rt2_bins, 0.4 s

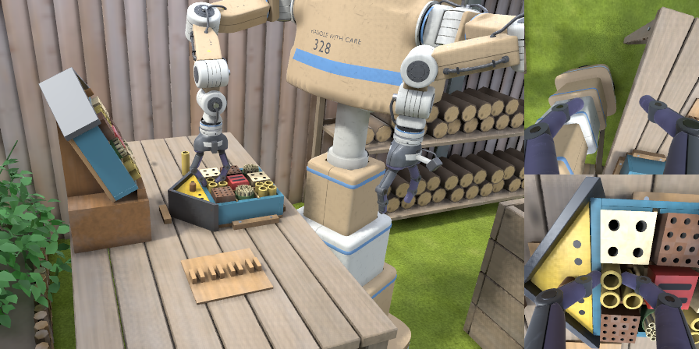R 408 -175 85, 0 -2 -100, -91 42 -1, 20, tips 0 -19 145, 0 18 146. L 299 332 190, 0 -1 -100, 99 -15 0, 68, tips 0 42 146, 0 -42 146. Base. Camera 1210 781 715, -65 -62 -44, -70 71 4

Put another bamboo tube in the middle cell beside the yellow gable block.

0 128 128 128 128 128 128 188 128 113 131 128 147 133 128 128 128 128 128 128 117 128 128 128 128 128 128 128 128 128
